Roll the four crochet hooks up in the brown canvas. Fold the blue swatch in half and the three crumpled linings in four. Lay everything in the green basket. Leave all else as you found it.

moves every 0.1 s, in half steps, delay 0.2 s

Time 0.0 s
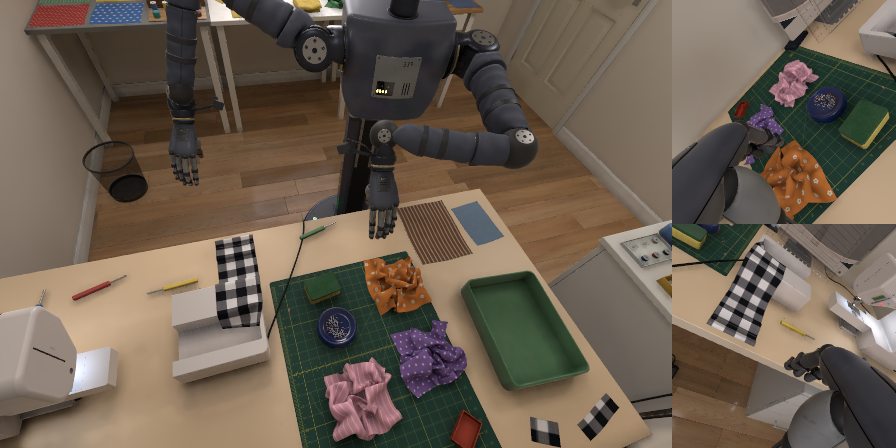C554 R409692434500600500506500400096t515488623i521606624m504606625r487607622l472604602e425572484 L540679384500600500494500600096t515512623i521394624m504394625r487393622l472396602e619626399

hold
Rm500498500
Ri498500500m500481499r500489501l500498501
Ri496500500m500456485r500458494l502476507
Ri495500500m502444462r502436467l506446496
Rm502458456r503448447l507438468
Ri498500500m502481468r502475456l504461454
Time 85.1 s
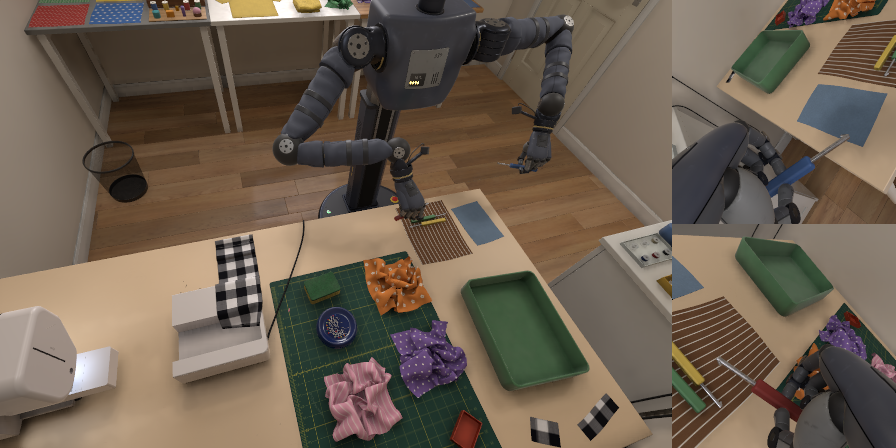C554 R577707409500600500553500415003t518533607i518557607m507545563r490543556l478541551e483666431 L679697456500600500516500599003t518466606i519442607m507455563r490457556l478458551e706621552

R550534530500516500500e565540509 L477510482499494498500
R549538529500516500500 L478512484499494498500
R546542528500516500500 L478512484500494500500
R543544530500514500500 L477512482500494500500
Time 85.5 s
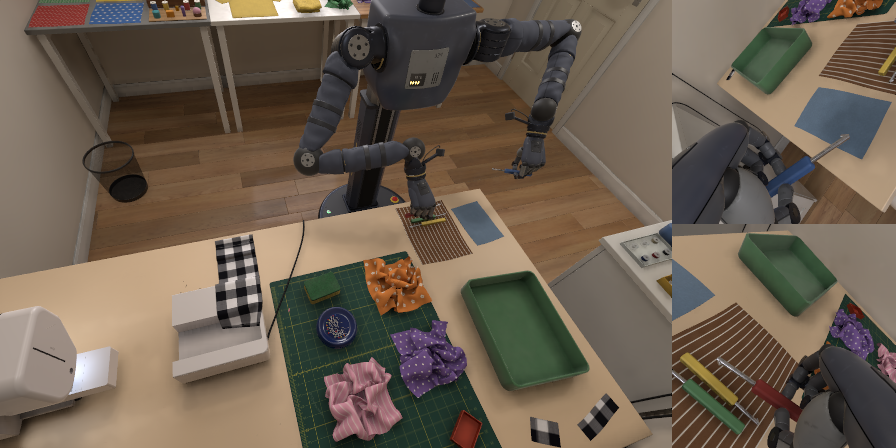C554 R589713416500600500543500410003t518533607i518557607m507545563r490543556l478541551e497677433 L674699452500600500512500599003t518466606i519442607m507455563r490457556l478458551e709621544

R535542524498512501500 L477512482500494500500
R525538518498510501500 L477512482500494500500
R515530512500506500500 L476510483500494500500
R509522509 L476512483500494500500e506508456
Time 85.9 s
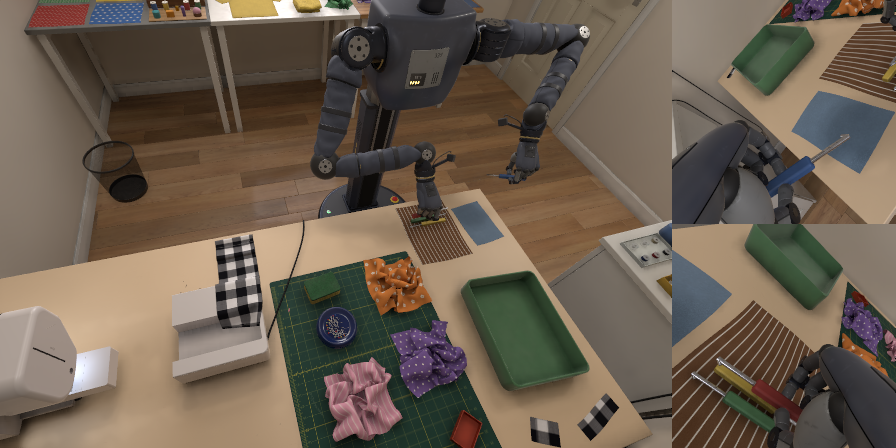C554 R598724422500600500532500405003t518533607i518557607m507545563r490543556l478541551e511685439 L669702448500600500507500600003t518466606i519442607m507455563r490457556l478458551e712620532

R504514503500502500500e503502501 L476512481500494500500e505512457
R501512502e500498500 L477512482500494500500
R500510500 L481510485500494500500
R500512500 L484508486
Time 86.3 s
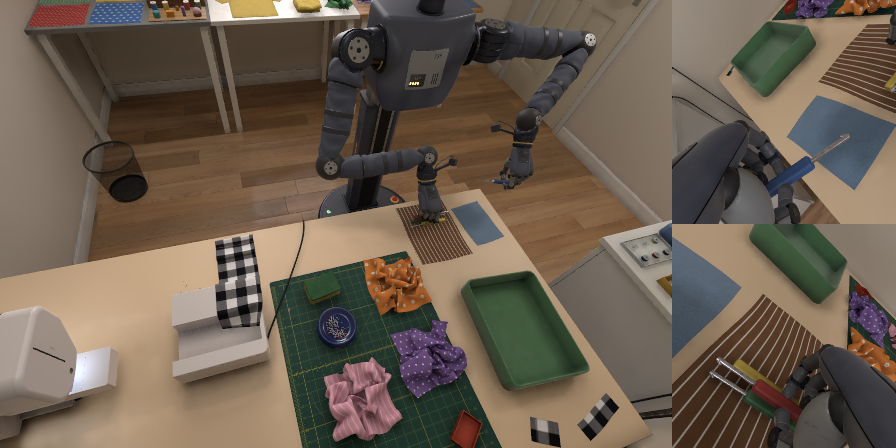C554 R600728423500600500529500404003t518533607i518557607m507545563r490543556l478541551e512686440 L664705445500600500502500600003t518466606i519442607m507455563r490457556l478458551e713622523

R500508500 L488504490500496500500
L492504493
hold
hold
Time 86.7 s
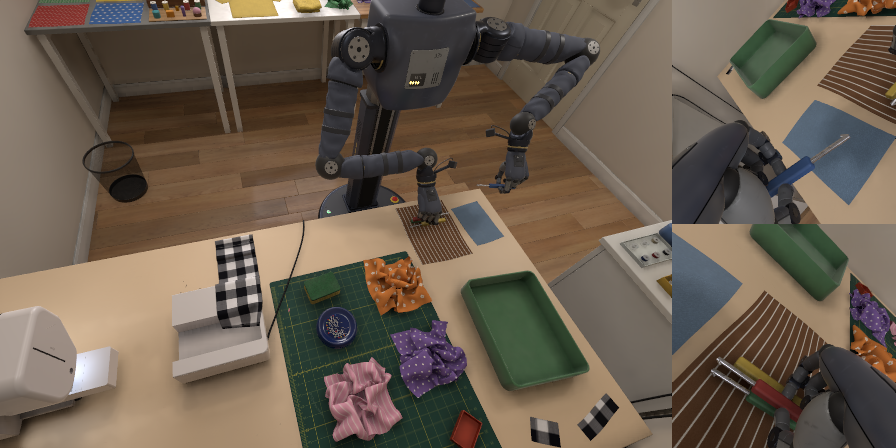C554 R600730423500600500529500404003t518533607i518557607m507545563r490543556l478541551e512686440 L661706442500600500499500600003t518466606i519442607m507455563r490457556l478458551e714624518

hold
Rt500502499i501497498
Rt499500500i500499500
Rt500498500i500502500
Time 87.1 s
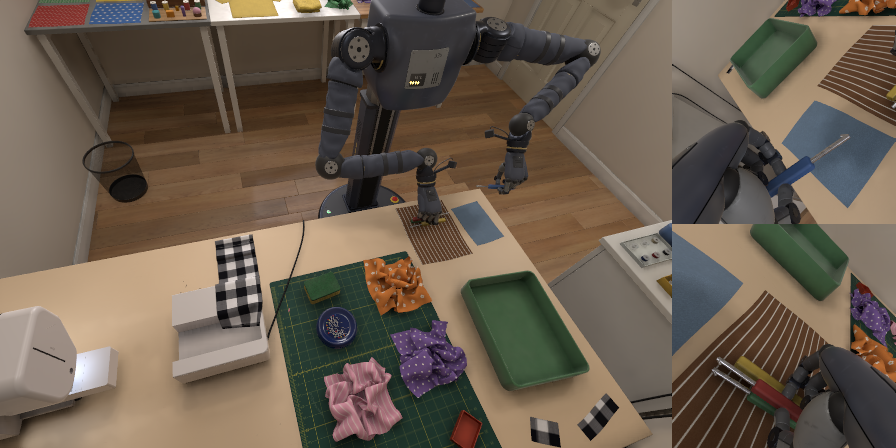C554 R600730423500600500529500404003t518533607i519558607m507545563r490543556l478541551e512686440 L661707442500600500499500600003t518466606i519442607m507455563r490457556l478458551e714624517

Rt500496501i499503500
Rt500496500i499504500
Ri499504500m500500501
Rt500500499m500499505r500499502l501498503
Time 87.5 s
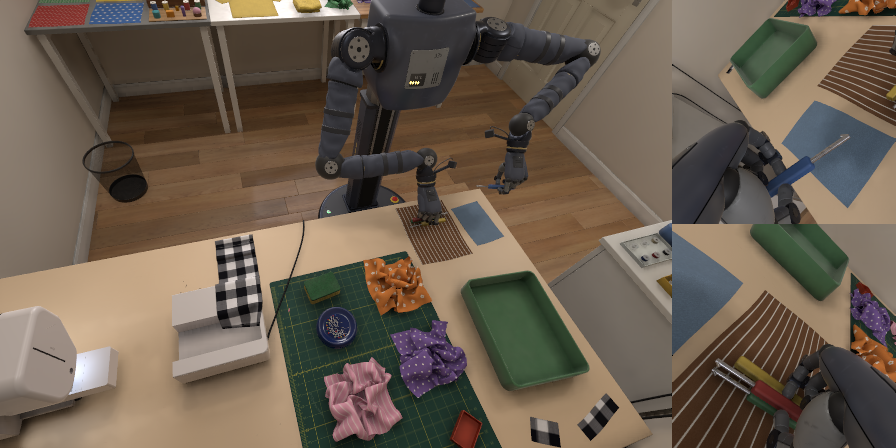C554 R600730423500600500529500404008t518530607i518561608m507545563r490543556l478541551e512686440 L661707442500600500499500600003t518466606i519442607m507455563r490457556l478458551e714624517

R500502500i500502500m500499506r500497503
Rr500497503
Rr500498503l500500502
Rr500500502
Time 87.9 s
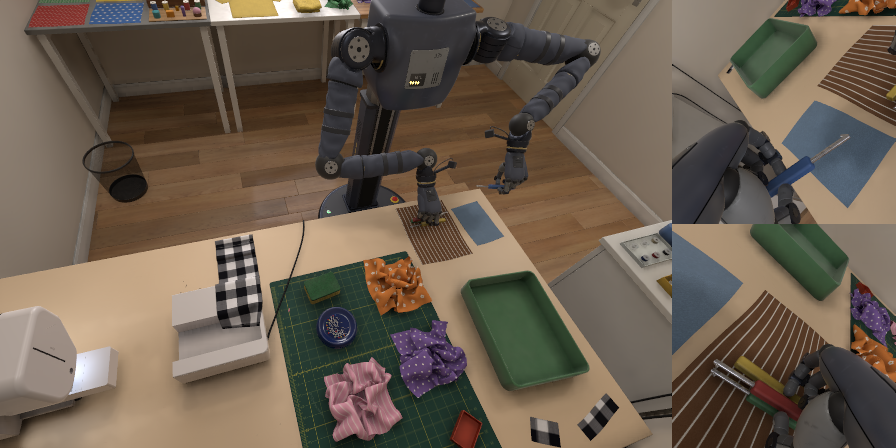C554 R600730423500600500529500404009t517530606i518563608m507544568r490541559l479539554e512686440 L661707442500600500499500600003t518466606i519442607m507455563r490457556l478458551e714624517

hold
Rr500501501l500500501
R500494500
R498486501
R497472499m500500501r500500501l500500501
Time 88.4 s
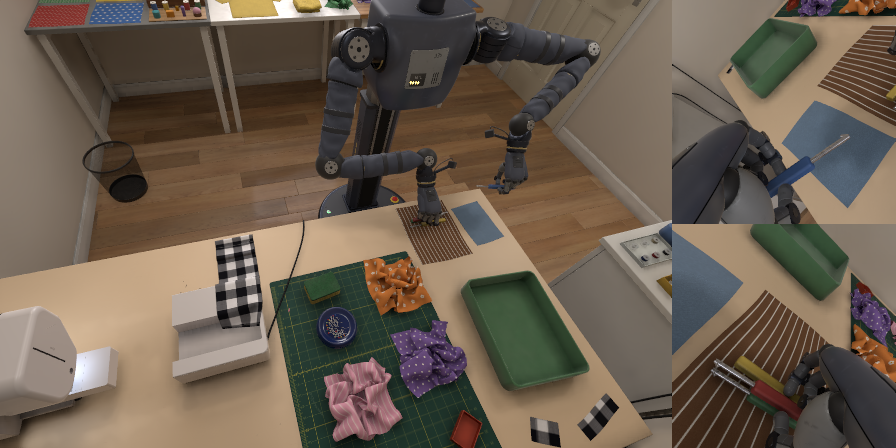C554 R600730423500600500529500404009t518530606i518564608m507544569r490541561l478540556e512686440 L661707442500600500499500600003t518466606i519442607m507455563r490457556l478458551e714624517

R495460498500498500500m500499503r500500502l500500502
R482454496500496500500m500499504
R461456493500494500500m500500504r500500502e459478483
R443464489500494500500r500500502l501500502e440474484 L495500498
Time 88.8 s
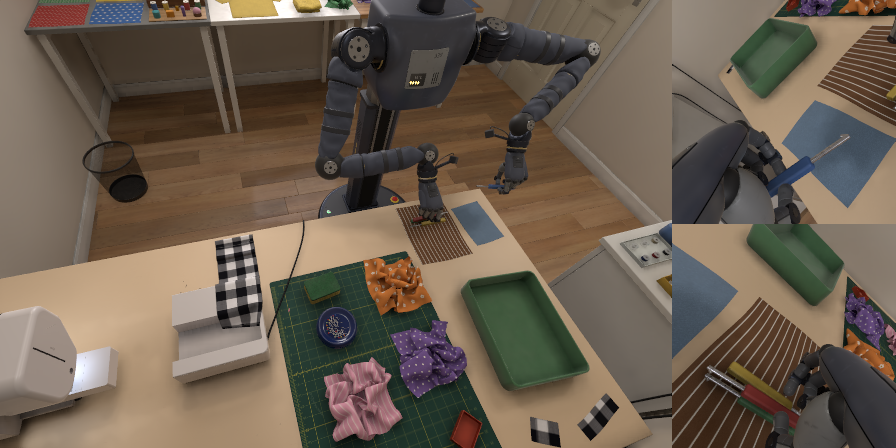C554 R599722423500600500531500405009t518530606i518564608m507543571r490541563l478540557e510685438 L661707442500600500499500600003t518466606i519442607m507455563r490457556l478458551e714624517

R433474488500494500500e427472490 L487500496
R431482489500494500500r500500502e422470498 L477498491499498498500
R428488488500494500500r500499501e420466503 L468500487499496498500
R428490488502494499500r500499501e418462507 L458502484500494500500
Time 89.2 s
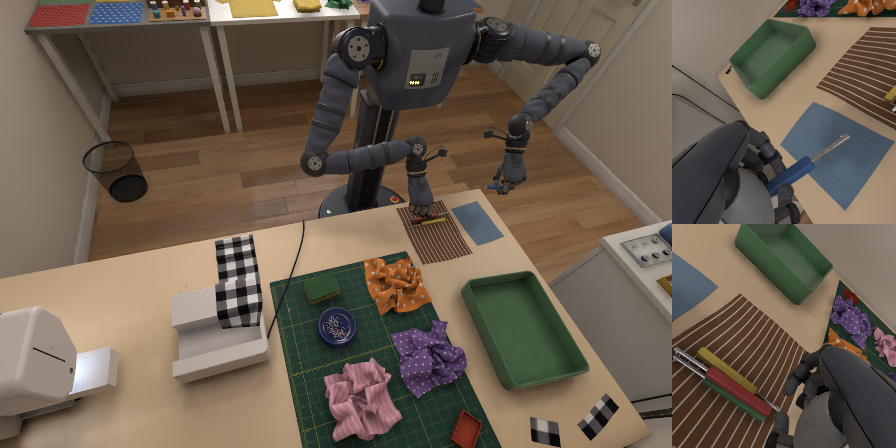C554 R585716421500600500535500406009t518530606i518564608m507544574r490541565l479539559e496679436 L658707441500600500498500600003t518466606i519442607m507455563r490457556l478458551e714624514

R428490488502494499500e419454508 L449504479500494500500
R428490488500494500500 L445504477500494500500
R428492488500494500500 L443506478500492500500
R428492488500492500500 L443510478500492500500e475524418
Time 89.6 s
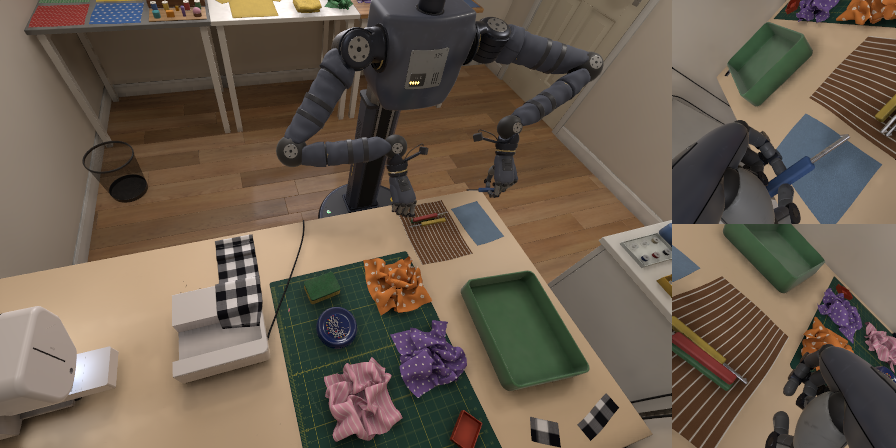C554 R569714418500600500539500408009t518530606i518564608m507544574r490540566l479540559e478669439 L648708437500600500494500600003t518466606i519442607m507455563r490457556l478458551e711629500

R429492485500492500500 L443510478500492500500
R429494485500492500500 L445512477500492500500
R427494486500492500500 L445514477500492500500
R433496488500492500500 L445516477500492500500
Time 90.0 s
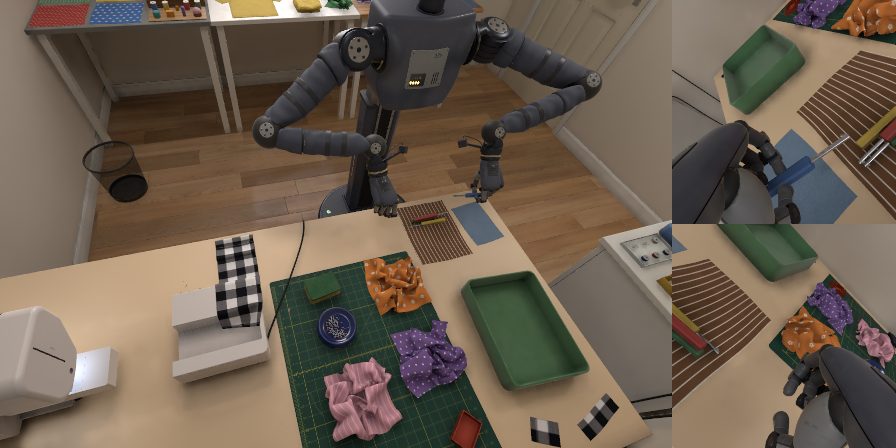C554 R554713415500600500545500410009t518530606i518564608m507544574r490540566l479540559e462655444 L636710432500600500488500599003t518466606i519442607m507455563r490457556l478458551e705635483

R443498489500494500500 L446518479500492500500e456530437
R455498492500496500500 L448518478500492500500e454528443
R468498494 L448520478499492498500e452530446
R480500497500498500500 L448522478498492501500e448532453
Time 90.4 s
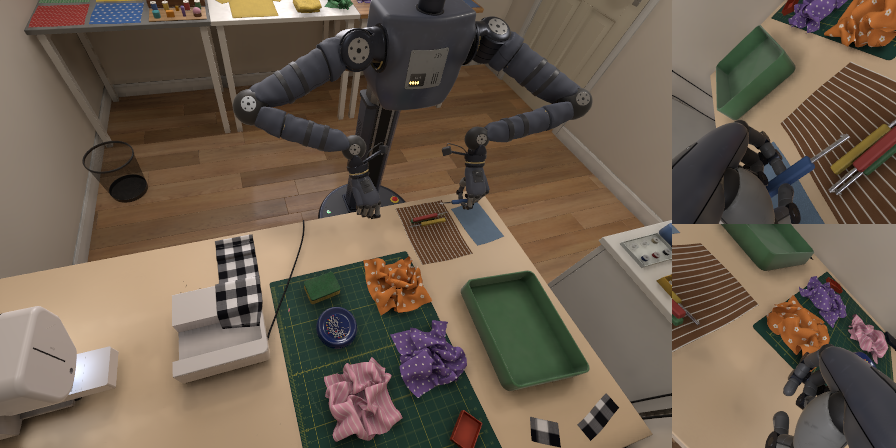C554 R542712413500600499549500413009t518530606i518564608m507544574r490540566l479540559e454644448 L626713428500600500483500598003t518466606i519442607m507455563r490457556l478458551e698640473

R492500497 L448522478498492501500
L450526478500494500500
L454534481500494500500
L460536485500494500500
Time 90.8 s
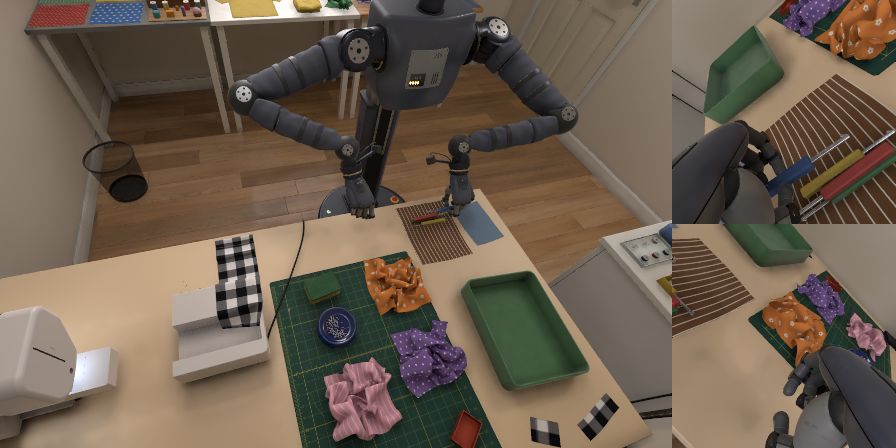C554 R539712413500600500550500413009t518530606i518564608m507544574r490540566l479540559e451639451 L613719423500600500476500597003t518466606i519442607m507455563r490457556l478458551e684649461

L468532487
L477528490500498500500
L485520492498498501500e479510491
L491512496498498501500
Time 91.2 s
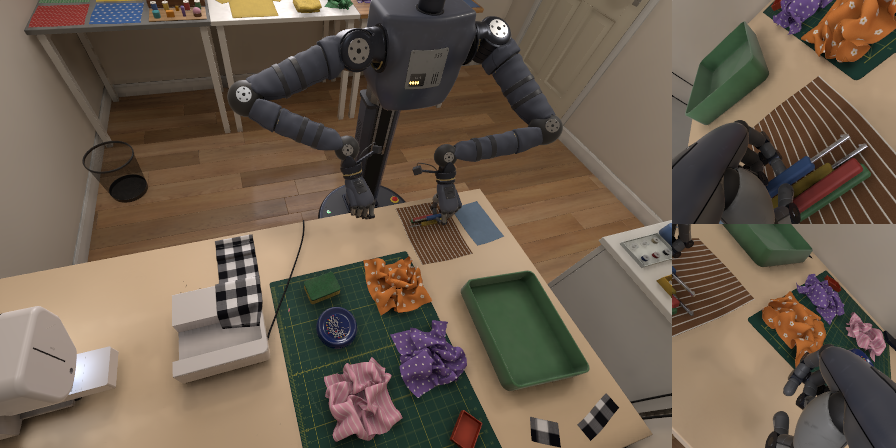C554 R539712413500600500550500413009t518530606i518564608m507544574r490540566l479540559e451639451 L606726420500600501473500596003t518466606i519442607m507455563r490457556l478458551e676655458

hold
hold
hold
hold
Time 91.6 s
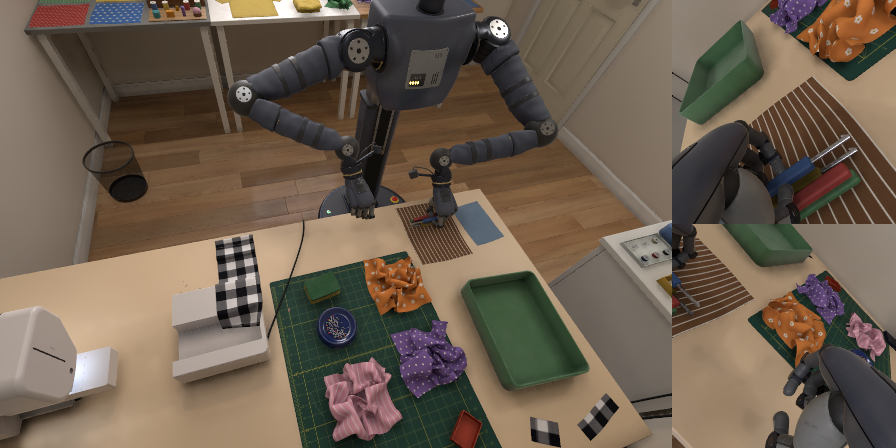C554 R539712413500600500550500413009t518530606i518564608m507544574r490540566l479540559e451639451 L605728419500600500472500596003t518466606i519442607m507455563r490457556l478458551e674656457

hold
Lt500499500i501503499
L498500501t499500500i500501500
Lt500502500i500498500
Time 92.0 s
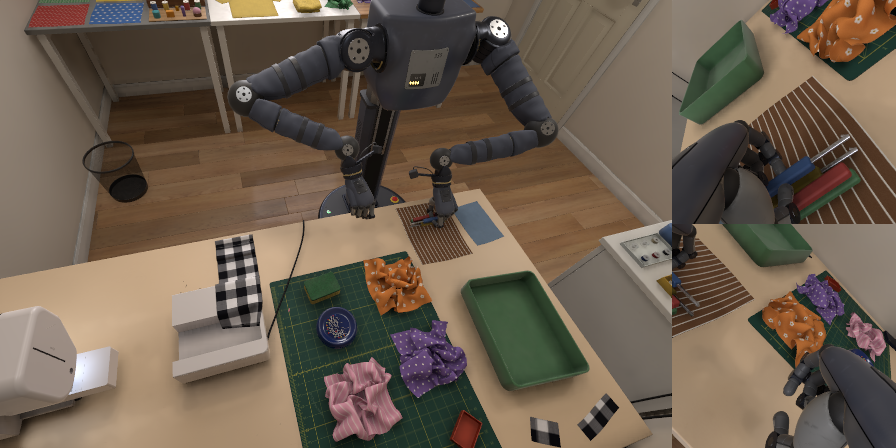C554 R539712413500600500550500413009t518530606i518564608m507544574r490540566l479540559e451639451 L605728419500600500472500596003t518466606i519442607m507455563r490457556l478458551e674656457

Lt500503500i499497500
Lt500504501i499496500
Lt500503500
Li500499500
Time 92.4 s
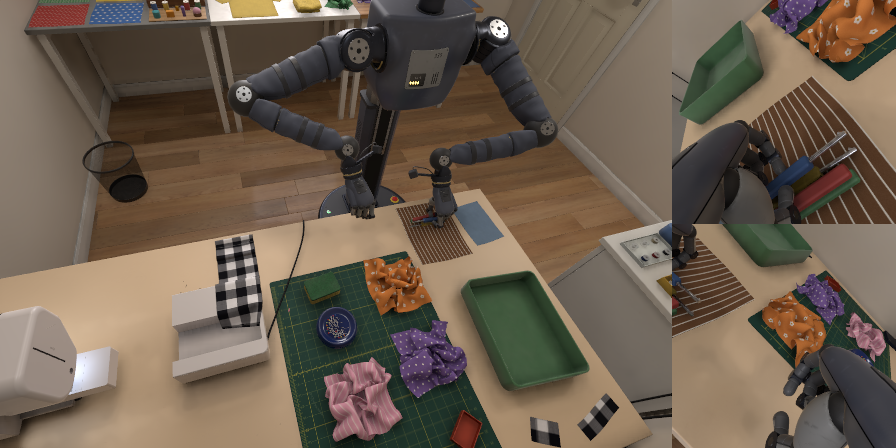C554 R539712413500600500550500413009t518530606i518564608m507544574r490540566l479540559e451639451 L604728419500600500472500596007t517469606i518439608m507455563r490457556l478458551e674656457

L501502502
R505500502502500499500 L501496502
R513502504503502496500 L501486502t500501500
R525502509502504495500 L500474500i500499499m500500502r500501501l500501501
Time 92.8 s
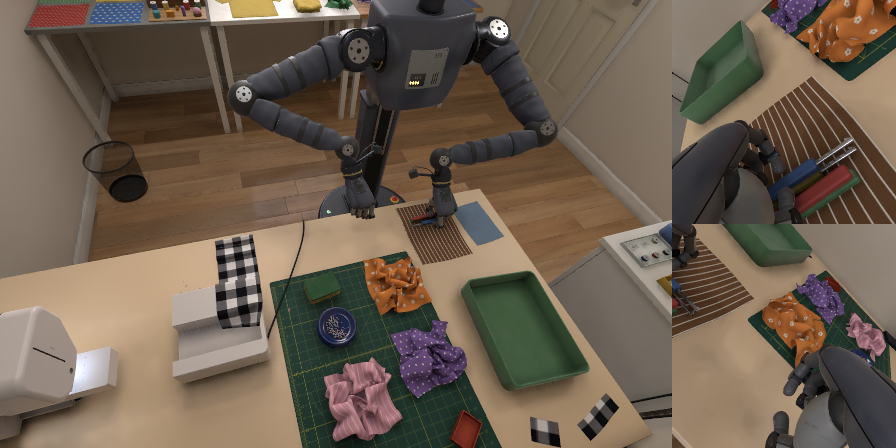C554 R539712413500600500550500413009t518530606i518564608m507544574r490540566l479540559e451639450 L604727419500600500472500596009t517471606i518438608m507455563r490457556l478458551e674656457

R537502515503504494500 L503462501t501499500i500499500m500501505r500500503
R548504518504504491500 L511458508498504505500t500499500m500500506r500501504l501502505
R558504520505506488500 L521462518498510514500m500500506r500503505l501501503
R561504522507506487500e533548481 L534470530497512520500i500499500m500500506r500502506l501501506e570468547
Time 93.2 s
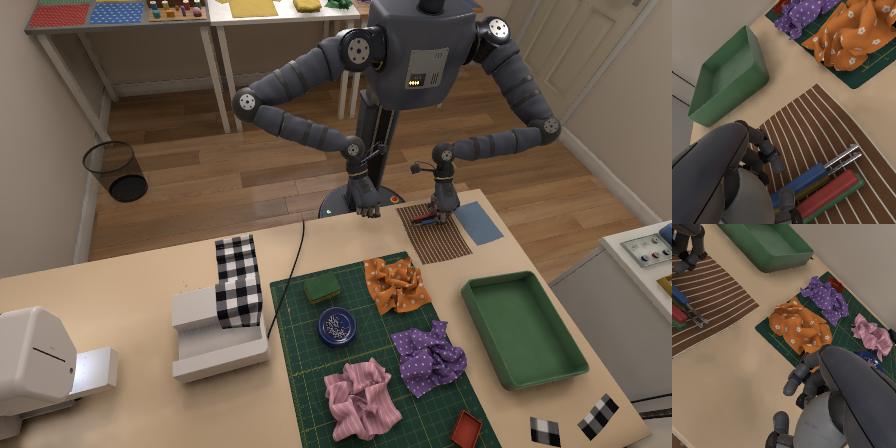C554 R547712415506600502547499412009t518530606i518564608m507544574r490540566l479540559e454646449 L605720420498600499474500596009t518470606i518437608m507456567r490457559l478459552e677653457

R563504521507506487500 L544478540495512521500r500500504l500501504e579470565
R562504520505506488500 L546486546497512520500m500501503r500499503l500501504e575474576
R561506522505506488500 L546492548498510517500r500500502l500500502e569476581
R556506521506506490500 L541496544498508513500
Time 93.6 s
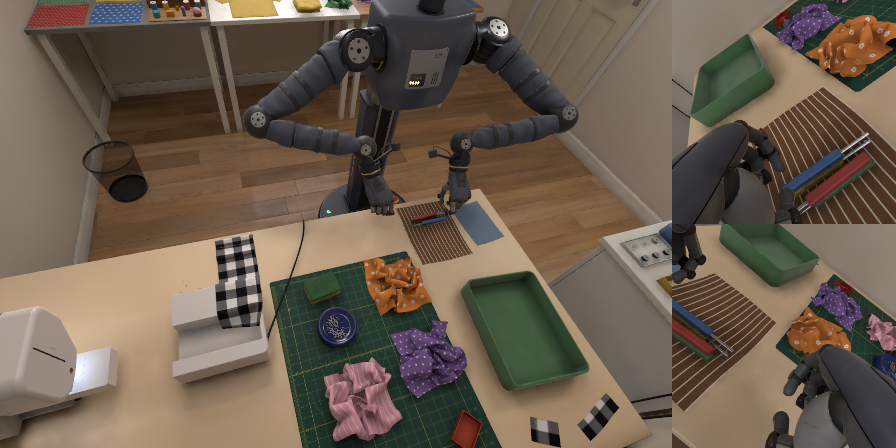C554 R561713420515599507543499410009t518530606i518564608m507544574r490540566l479540559e462657445 L613715428484599497482500598009t517470606i518436608m507456573r490459564l478461558e693647470

R548504518506506490500 L536498538498508510500
R536502513504504491500 L528500528497506508500
R524502508502502495500 L519500519499504507500
R513500504501502497500 L510500511
